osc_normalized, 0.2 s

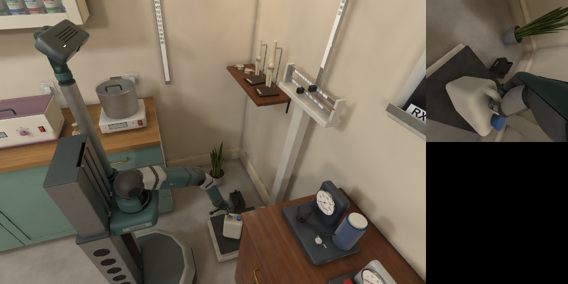R 576 154 325, 37 -46 -81, 29 88 -37, 0, tips 19 43 123, 22 53 125, 4 59 123. Camera 221 -652 1740, 21 73 -65, 96 -27 0

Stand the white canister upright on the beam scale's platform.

[-0.051, -0.020, -0.020, -0.013, 0.018, -0.002, 1.00, 0.000, 0.000, 0.000, 0.000, 0.000, 0.000, 0.000, 0.000, 0.000]
